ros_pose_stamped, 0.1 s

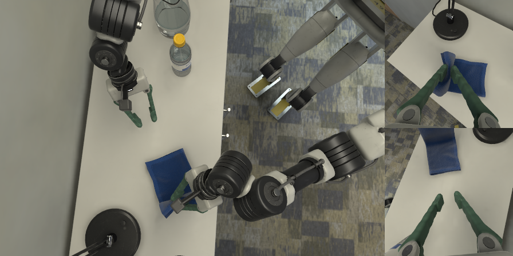R 757 -199 91, 17 49 -85, 94 -33 0, 30. L 834 46 107, 56 -5 -82, -29 -94 -15, 8. Camera 741 -12 859, -9 -10 -99, -76 65 1
right_pose: {position: {x: 0.7567, y: -0.1988, z: 0.0905}, orientation: {x: -0.784, y: -0.558, z: -0.222, w: 0.156}}
right_gripper: {position: 0.0300}
left_pose: {position: {x: 0.8340, y: 0.0458, z: 0.1066}, orientation: {x: -0.941, y: 0.164, z: -0.295, w: 0.026}}
left_gripper: {position: 0.0080}

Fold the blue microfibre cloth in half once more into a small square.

right_pose: {position: {x: 0.7525, y: -0.2084, z: 0.0925}, orientation: {x: -0.784, y: -0.559, z: -0.221, w: 0.156}}
left_pose: {position: {x: 0.8251, y: 0.0146, z: 0.1033}, orientation: {x: -0.930, y: 0.185, z: -0.303, w: 0.098}}
left_gripper: {position: 0.0071}
